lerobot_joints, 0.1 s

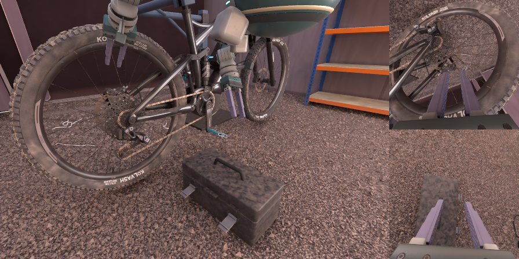R joints 21 48 -83 132 -137 58 -62, 80 -27 443, -19 51 -84, 68 68 26, 45. L joints 74 28 -78 89 63 -52 -3, 490 8 630, 51 -47 -72, 83 49 26, 22. Torso joints 218. Camera 197 624 675, 6 -91 -41, -100 -6 -1
{"right_j1.pos": 20.5, "right_j2.pos": 48.1, "right_j3.pos": -82.9, "right_j4.pos": 132.0, "right_j5.pos": -136.7, "right_j6.pos": 57.6, "right_j7.pos": -61.5, "right_grip.pos": 56, "left_j1.pos": 74.4, "left_j2.pos": 28.5, "left_j3.pos": -77.9, "left_j4.pos": 88.7, "left_j5.pos": 62.8, "left_j6.pos": -51.8, "left_j7.pos": -2.6, "left_grip.pos": 28, "t1.pos": 218.4}

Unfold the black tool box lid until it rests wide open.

{"right_j1.pos": 20.5, "right_j2.pos": 48.1, "right_j3.pos": -82.9, "right_j4.pos": 132.0, "right_j5.pos": -136.7, "right_j6.pos": 57.6, "right_j7.pos": -61.6, "right_grip.pos": 56, "left_j1.pos": 72.8, "left_j2.pos": 25.5, "left_j3.pos": -76.0, "left_j4.pos": 84.8, "left_j5.pos": 60.7, "left_j6.pos": -50.9, "left_j7.pos": 5.4, "left_grip.pos": 28, "t1.pos": 218.4}
